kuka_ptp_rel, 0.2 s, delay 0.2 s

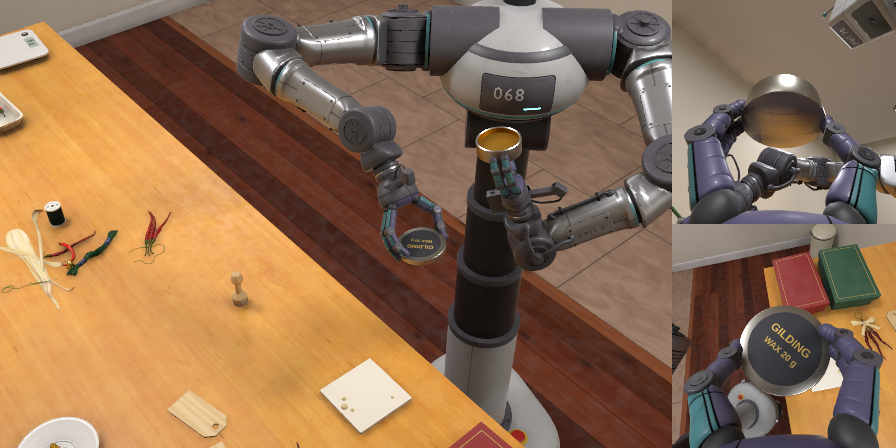R joints 114 59 64 118 74 34 -57, 404 -132 269, 60 47 -64, 61 -79 -1, 56, tips 0 -35 96, 8 31 97, -8 35 97. L joints 73 14 72 86 -112 93 103, 308 -33 359, -3 -35 94, -100 4 -1, 51, tips 0 31 96, 8 -31 97, -8 -31 97. Torso joints 484. Camera 1211 -114 994, -75 -12 -65, -13 99 -4

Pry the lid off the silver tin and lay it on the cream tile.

R: PTP_REL {A1 -10.12, A2 -0.86, A3 1.15, A4 -3.09, A5 -16.10, A6 -0.95, A7 10.04}
R: GRIP(41.5)
L: PTP_REL {A1 0.01, A2 0.03, A3 0.00, A4 0.05, A5 -0.01, A6 0.00, A7 -0.02}
L: GRIP(35.7)
